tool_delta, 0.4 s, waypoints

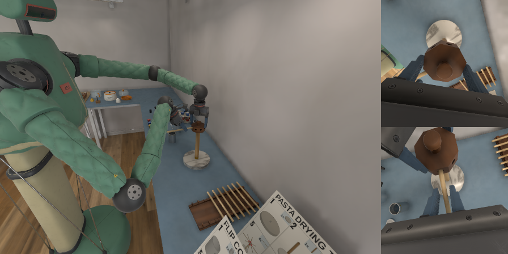R -21 511 925, 52 83 18, 32 0 -95, 23. L 65 496 955, 1 100 1, 91 0 -42, 83. Base. Camera 789, 1 48 88, 100 -3 0

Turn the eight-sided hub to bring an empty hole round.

R505504480501500500500 L500499502501499500490 B500500500
